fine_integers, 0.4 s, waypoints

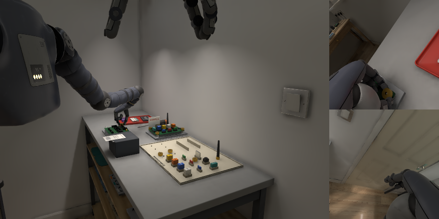R 400 -269 454, 0 0 -100, 100 0 0, 96, tips 15 -12 123, 21 106 124, 4 106 125, -13 107 122, -28 104 102. L 212 746 43, 0 0 -100, 100 -10 0, 7, tips 15 -30 124, 16 -62 124, 7 -43 73, -9 -40 65, -21 -39 58. Base. Camera 390 -574 414, 6 97 -21, 100 -6 0
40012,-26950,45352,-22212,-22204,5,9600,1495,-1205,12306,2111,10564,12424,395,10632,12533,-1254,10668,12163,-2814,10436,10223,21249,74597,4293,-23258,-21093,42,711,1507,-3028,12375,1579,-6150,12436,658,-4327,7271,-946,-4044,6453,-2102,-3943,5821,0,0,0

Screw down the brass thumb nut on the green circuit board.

39975,-26976,45360,-22213,-22205,-2,9600,1492,-1200,12307,2112,10562,12425,393,10631,12533,-1256,10666,12164,-2815,10434,10224,21219,74697,4303,-26465,-16888,49,0,1596,-4152,12098,1669,-5223,12188,661,-4330,6878,-1042,-4040,6026,-2092,-3946,5497,-1,2,2
